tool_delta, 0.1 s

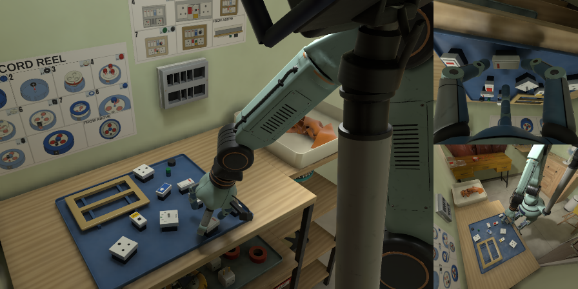R -19 617 664, -24 94 23, -94 -16 -30, 61, tips 0 -39 146, 33 19 147, -33 19 147. Base. Camera 663, 1 53 85, 100 -1 0

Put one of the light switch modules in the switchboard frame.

R501500502500500500501t500500500i500500500m500500500 B500500500
